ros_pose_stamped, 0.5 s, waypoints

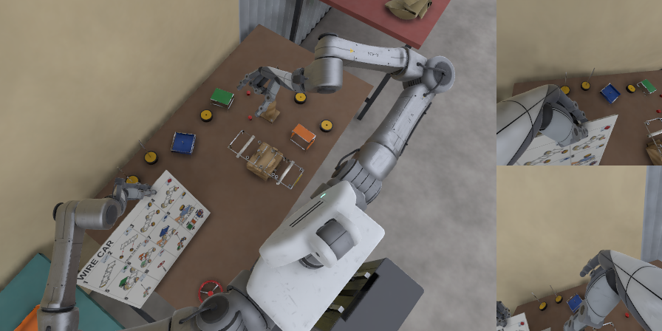R 459 -228 453, 22 73 -65, 95 -30 -1, 60, tips 10 -2 134, 17 102 135, 7 47 80, -11 43 71. L 533 154 256, -30 -64 -70, -86 -14 49, 2, tips 17 -40 135, 26 -58 136, 6 -58 134, -11 -57 132. Base. Camera 109 153 1204, 25 -28 -93, -72 -70 1
right_pose: {position: {x: 0.4594, y: -0.2278, z: 0.4535}, orientation: {x: -0.733, y: -0.534, z: -0.337, w: 0.252}}
right_gripper: {position: 0.0598}
right_thumb: {thumb_x: 0.0100, thumb_y: -0.0017, thumb_z: 0.1340}
right_index: {index_x: 0.0165, index_y: 0.1016, index_z: 0.1354}
right_middle: {middle_x: 0.0067, middle_y: 0.0469, middle_z: 0.0801}
right_ring: {ring_x: -0.0110, ring_y: 0.0432, ring_z: 0.0713}
left_pose: {position: {x: 0.5326, y: 0.1545, z: 0.2564}, orientation: {x: 0.751, y: -0.537, z: 0.070, w: 0.378}}
left_gripper: {position: 0.0016}
left_thumb: {thumb_x: 0.0168, thumb_y: -0.0399, thumb_z: 0.1345}
left_index: {index_x: 0.0263, index_y: -0.0576, index_z: 0.1364}
left_middle: {middle_x: 0.0064, middle_y: -0.0578, middle_z: 0.1341}
left_ring: {ring_x: -0.0109, ring_y: -0.0571, ring_z: 0.1319}
base: {forward: 0.0000, left: 0.0000, turn_left: 0.000}

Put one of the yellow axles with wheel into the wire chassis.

right_pose: {position: {x: 0.5189, y: -0.1778, z: 0.3720}, orientation: {x: -0.720, y: -0.552, z: -0.329, w: 0.262}}
right_gripper: {position: 0.0574}
right_thumb: {thumb_x: 0.0102, thumb_y: 0.0004, thumb_z: 0.1341}
right_index: {index_x: 0.0165, index_y: 0.1013, index_z: 0.1357}
right_middle: {middle_x: 0.0067, middle_y: 0.0469, middle_z: 0.0811}
right_ring: {ring_x: -0.0100, ring_y: 0.0432, ring_z: 0.0713}
left_pose: {position: {x: 0.5475, y: 0.1567, z: 0.2813}, orientation: {x: 0.751, y: -0.537, z: 0.070, w: 0.378}}
left_gripper: {position: 0.0283}
left_thumb: {thumb_x: 0.0143, thumb_y: -0.0268, thumb_z: 0.1343}
left_index: {index_x: 0.0252, index_y: -0.0733, index_z: 0.1353}
left_middle: {middle_x: 0.0064, middle_y: -0.0733, middle_z: 0.1353}
left_ring: {ring_x: -0.0109, ring_y: -0.0719, ring_z: 0.1315}
